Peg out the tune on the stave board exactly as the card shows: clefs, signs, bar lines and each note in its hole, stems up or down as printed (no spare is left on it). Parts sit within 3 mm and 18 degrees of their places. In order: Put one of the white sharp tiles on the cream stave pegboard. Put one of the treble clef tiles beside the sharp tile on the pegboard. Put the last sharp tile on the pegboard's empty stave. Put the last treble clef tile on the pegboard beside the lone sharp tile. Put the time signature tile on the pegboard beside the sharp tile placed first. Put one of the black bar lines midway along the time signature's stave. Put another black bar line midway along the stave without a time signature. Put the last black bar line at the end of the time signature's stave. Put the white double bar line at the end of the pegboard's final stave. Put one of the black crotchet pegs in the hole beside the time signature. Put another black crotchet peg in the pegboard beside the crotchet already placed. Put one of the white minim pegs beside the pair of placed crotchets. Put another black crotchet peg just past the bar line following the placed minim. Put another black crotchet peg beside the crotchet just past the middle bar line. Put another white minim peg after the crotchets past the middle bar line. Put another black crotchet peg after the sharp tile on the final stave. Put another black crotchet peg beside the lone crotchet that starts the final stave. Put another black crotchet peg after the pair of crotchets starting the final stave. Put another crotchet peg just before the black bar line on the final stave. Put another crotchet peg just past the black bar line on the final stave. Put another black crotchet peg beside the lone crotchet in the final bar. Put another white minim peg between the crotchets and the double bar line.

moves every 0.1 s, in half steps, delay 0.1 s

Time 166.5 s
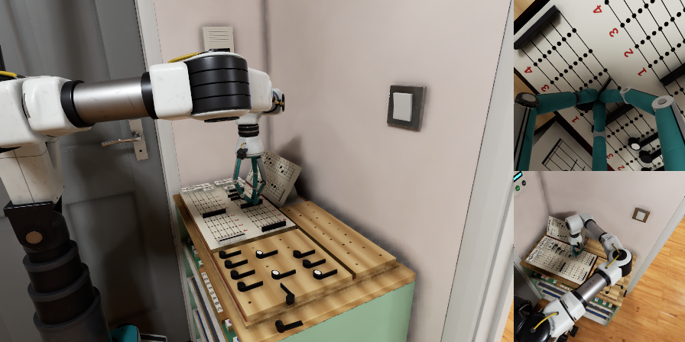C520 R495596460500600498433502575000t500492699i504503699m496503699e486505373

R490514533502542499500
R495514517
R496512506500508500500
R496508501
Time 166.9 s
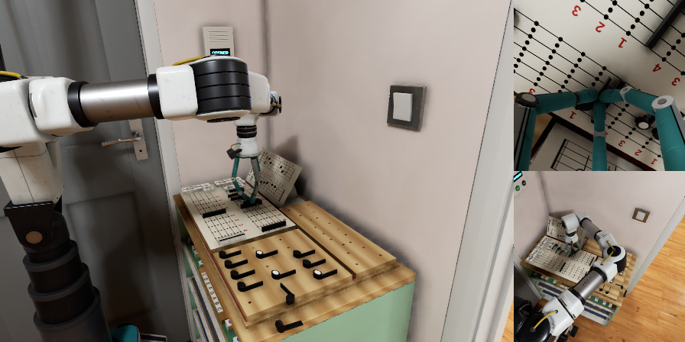C520 R494599465500600499454501589000t500492699i504503699m496503699e485507380

hold
R498500501
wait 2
R498500501
R498502501
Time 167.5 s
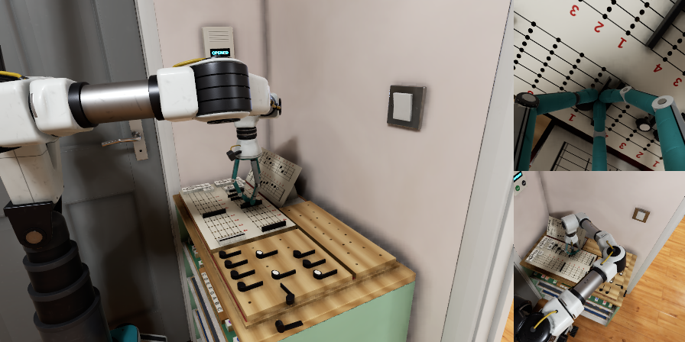C520 R493600465500600498455502589000t500492699i504503699m496503699e486507380

R498504501
R498506501
R498510501
R498514501
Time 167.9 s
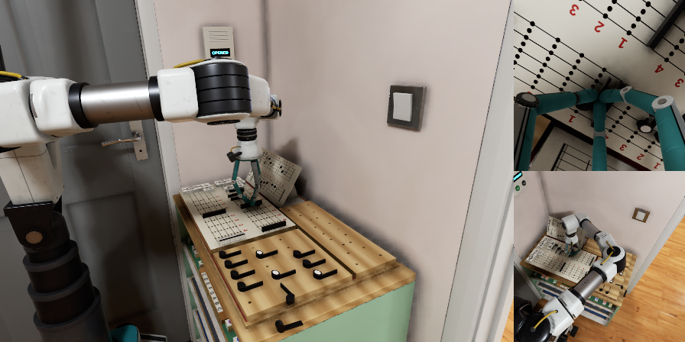C520 R493601465500600498455502589000t500492699i504503699m496503699e486508380

hold
hold
hold
Rt500511496i487491494m513492494
Rt500504499i495497498m504497498
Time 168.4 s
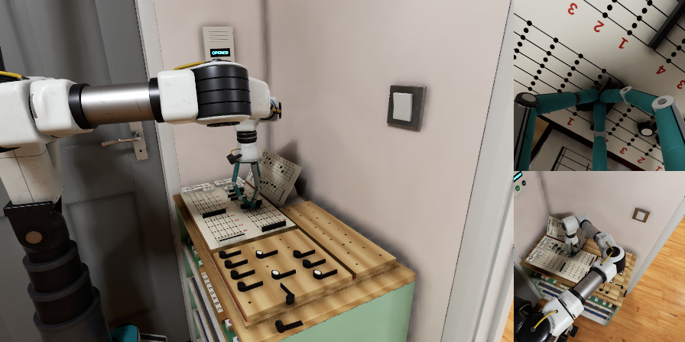C520 R493602465500600498455502589000t500492699i504503699m496503699e486509380

Rt500499500i501500500m499500500
Rt500499500i501500500m499500500
Rt500498500i501500500m498500500
Rt500498500i502501500m498501500
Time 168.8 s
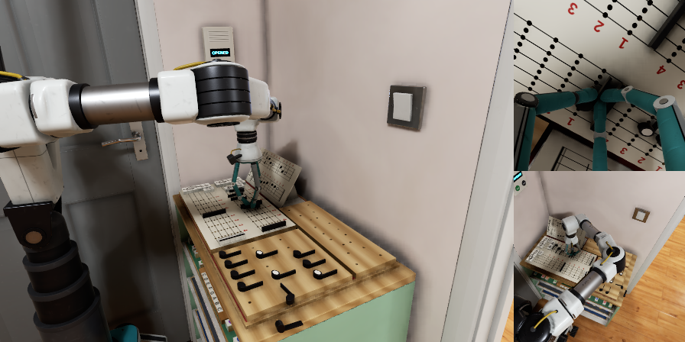C520 R493603465500600498455502589003t500491699i505505699m494504699e486509380

Rt500497500m498501500
Rt500498500i502501500m498501500
R498498501t500501500
hold
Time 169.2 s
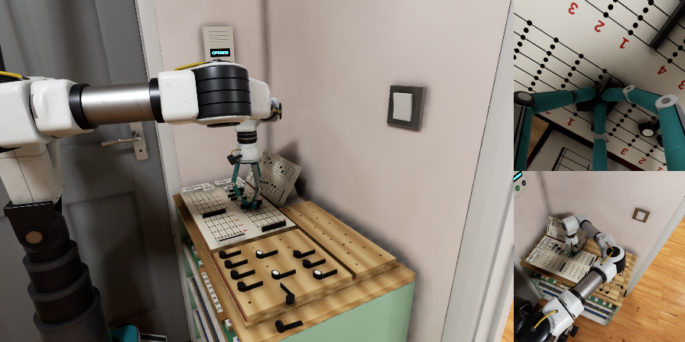C520 R494603465500600498455502589009t500488699i507506699m492506699e486509380

R498496501t500501500i502501500m499500500
R498488501t500499500i503500500m498500500
R498478501t500498500m498501500
R498472501
